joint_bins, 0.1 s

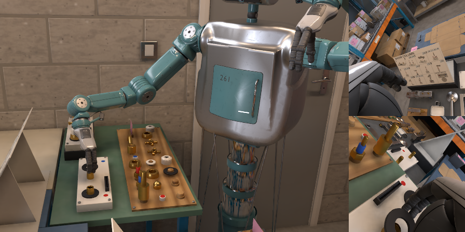R joints 36 27 -4 58 60 -80 -74, 521 -346 72, 0 0 -100, 50 86 0, 50, tips 15 13 124, 21 79 126, 4 79 125. L joints 101 65 -49 116 86 -108 46, 401 319 530, 0 0 -100, -100 0 0, 96, tips 15 12 123, 21 -106 124, 4 -106 125. Torso joints 405. Base. Camera 1289 598 696, -75 -56 -34, -61 79 3

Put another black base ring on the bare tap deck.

129 127 128 124 128 130 126 95 128 128 128 128 128 128 128 128 128 128 128 128 128 128 128 128 255 128 128 128 128 128 128 128 128 128 128 128 128 128
